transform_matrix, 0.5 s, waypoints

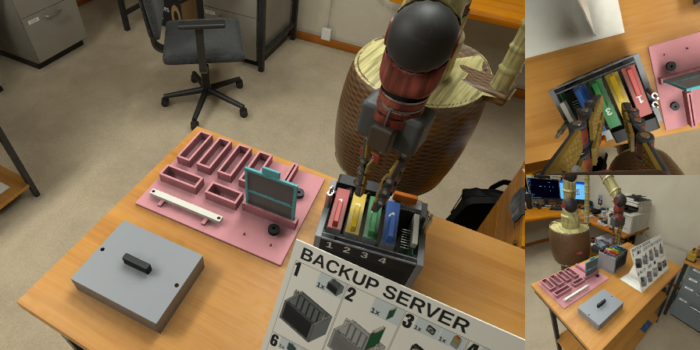R 524 132 235, 0 1 -100, 2 -100 -1, 26. Camera 991 269 737, -54 -43 -72, -64 77 2
matrix: 1.000 0.016 0.002 0.524 0.016 -1.000 0.005 0.132 0.002 -0.005 -1.000 0.235; gripper: 0.026

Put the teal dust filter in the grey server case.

matrix: 0.834 -0.551 -0.003 0.530 -0.551 -0.834 0.002 0.049 -0.004 0.000 -1.000 0.241
